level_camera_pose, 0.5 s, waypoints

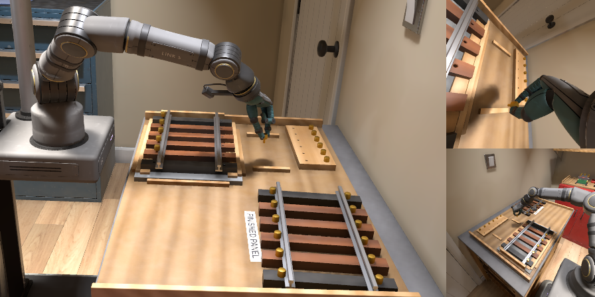R 126 467 1127, 25 95 -20, 63 0 78, 3, tips 13 28 104, 13 49 105, 5 37 55. Base. Camera 578, 2 41 91, 100 -6 0
R532617532525595480563500578003t500500500i500500500m500500500 B500500500

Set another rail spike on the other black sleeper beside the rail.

R498617524529595489535500594000t501512496i502487496m500501498
